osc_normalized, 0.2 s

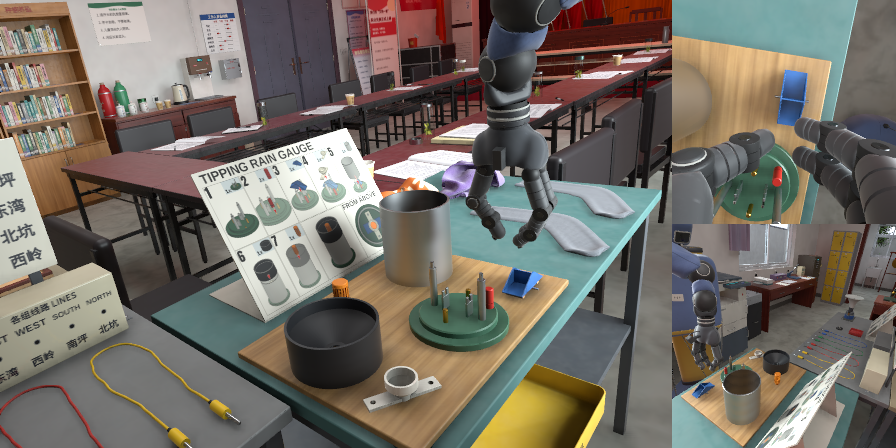R 688 34 138, 7 -7 -99, -82 -57 -1, 17, tips 0 -20 177, 15 19 178, -15 19 178. Camera 62 497 456, 90 -25 -35, -30 -94 -12

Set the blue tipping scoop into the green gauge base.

[0.003, 0.001, -0.138, 0.009, 0.014, -0.291, 0.77, 0.000, 0.000, 0.000, 0.000, 0.000, 0.000, 0.000, 0.000, 0.000]
